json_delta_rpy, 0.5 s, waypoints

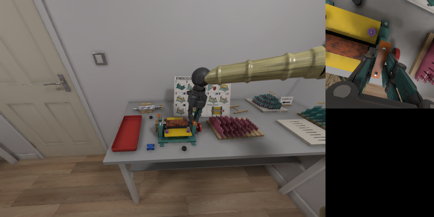R 623 -199 126, 0 0 -100, 1 -100 0, 21. Base. Camera 139 -4 511, 83 -3 -55, -4 -100 0

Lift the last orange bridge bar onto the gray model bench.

{"arm": {"position": {"x": 10.3, "y": -7.5, "z": 26.7}, "grip": 0.14}}
